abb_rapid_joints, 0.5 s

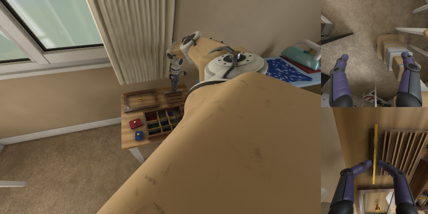R joints 72 60 -116 37 -57 28 -58, 297 -647 48, -4 5 -100, -70 71 7, 11, tips 0 -14 145, 0 14 146. L joints 125 45 -107 122 -84 24 -105, 330 290 320, 0 0 -100, 0 -100 0, 126, tips 0 75 146, 0 -74 147. Torso joints 554. Base. Head -58 54. Camera 57 -64 654, 31 -50 -81, -85 -53 0
T_ROB_R: MoveAbsJ [71.6,60.5,-115.8,37.5,-57.1,27.9,-58.4], vmax, fine, tool0;
T_ROB_R: g_MoveTo 11.4;
T_ROB_R: Set_thumb [0.0,-14.3,145.4];
T_ROB_R: Set_index [0.0,13.7,146.4];
T_ROB_L: MoveAbsJ [125.1,44.5,-107.1,122.1,-83.7,24.4,-104.7], vmax, fine, tool0;
T_ROB_L: g_MoveTo 126.1;
T_ROB_L: Set_thumb [0.0,74.6,146.0];
T_ROB_L: Set_index [0.0,-74.0,146.6];
Set_torso [553.8];
Set_base [0.0,0.0,0.0];
Set_head [-58.0,53.7];

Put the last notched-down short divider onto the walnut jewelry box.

T_ROB_R: MoveAbsJ [70.8,59.6,-116.2,36.2,-56.6,28.7,-58.1], vmax, fine, tool0;
T_ROB_R: g_MoveTo 0.0;
T_ROB_R: Set_thumb [0.0,-7.8,146.0];
T_ROB_R: Set_index [0.0,4.9,145.6];
Set_head [-57.9,53.7];
